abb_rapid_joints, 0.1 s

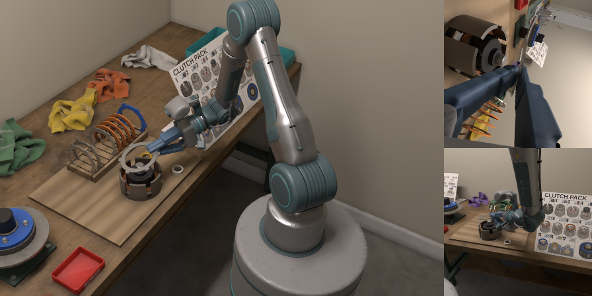R joints 18 41 124 82 75 -75, 501 95 147, 23 93 -28, 7 27 96, 2. Torso joints 167. Base. Camera -407 745 1108, 52 -55 -65, -69 -72 5
MoveAbsJ [18.2,41.5,123.7,81.5,75.4,-74.7], vmax, fine, tool0;
g_MoveTo 2.3;
Set_torso [166.6];
Set_base [0.0,0.0,0.0];

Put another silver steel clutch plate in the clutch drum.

MoveAbsJ [18.2,43.9,123.2,81.8,74.7,-76.6], vmax, fine, tool0;
g_MoveTo 0.0;
